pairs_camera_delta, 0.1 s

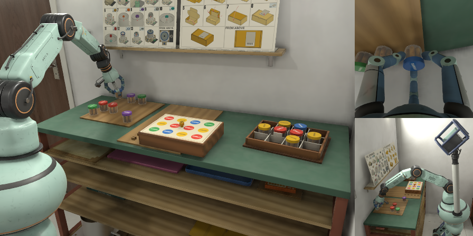R -326 -148 1667, 26 70 67, -37 -56 74, 40, tips 0 -28 146, 24 13 146, -25 14 146. Base. Camera 535, -5 -93 -37

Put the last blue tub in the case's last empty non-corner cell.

position x=-13 y=-30 z=-38 rotation rx=-0.1 ry=+0.0 rz=+0.1 grip=-15 thumb thumb_x=+0 thumb_y=+13 thumb_z=-5 index index_x=-17 index_y=-10 index_z=-8 middle middle_x=+16 middle_y=-9 middle_z=-7 | base forward=+0 left=+0 turn_left=+0.0
